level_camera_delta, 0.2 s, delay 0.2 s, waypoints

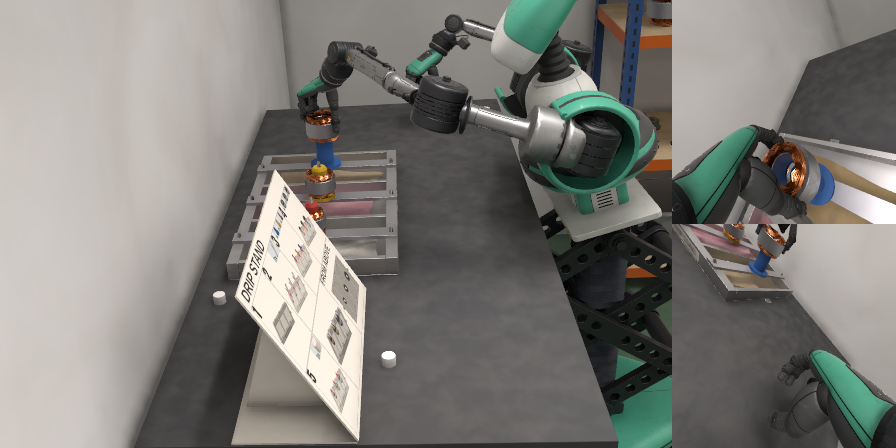R 188 760 2182, -1 100 2, -95 -1 -31, 42, tips 15 18 124, 23 76 126, 6 76 125, -10 40 66, -21 39 60. L -84 684 1841, -4 100 1, 70 3 -71, 74, tips 15 -1 125, 23 -90 126, 6 -90 126, -10 -43 56, -22 -42 51. Base. Camera 845, -3 46 89, 100 7 0

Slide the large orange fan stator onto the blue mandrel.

R501499500500500500501t500500500i500500500m500500500r499500500l500500499 L501505499499500499485t501456495i498523499m500524495r500500500l501501500 B500499500
